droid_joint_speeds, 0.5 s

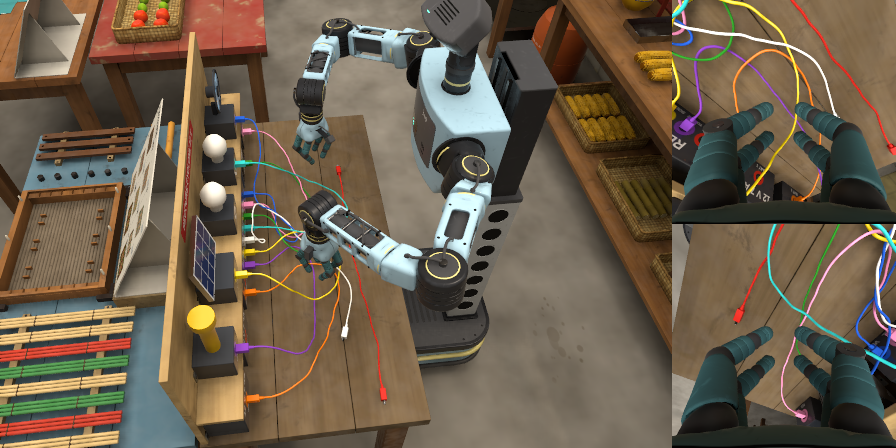R joints 77 43 -78 120 83 -97 43, 390 -117 135, 1 0 -100, 84 55 1, 21, tips 19 -19 131, 19 19 131, -19 19 131, -19 -19 131. L joints 100 71 -105 122 90 -83 11, 404 267 125, 1 -1 -100, -76 64 -2, 21, tips 19 19 131, 19 -19 131, -19 -19 131, -19 19 131. Torso joints 656. Base. Camera 437 996 1229, -6 -61 -79, -99 10 0

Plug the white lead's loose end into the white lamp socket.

[-0.24, 0.26, -0.09, 0.42, -0.25, 0.13, 0.83, 0.80, 0.000, 0.000, 0.000, 0.000, 0.000, 0.000, 0.000, 0.000, 0.000, 0.000, 0.000, 0.000, -0.15, 0.59, -0.06, 0.12, -0.21, 0.08, 0.08, 0.81, 0.000, 0.000, 0.000, 0.000, 0.000, 0.000, 0.000, 0.000, 0.000, 0.000, 0.000, 0.000, 0.000, 0.000, 0.000, 0.000]
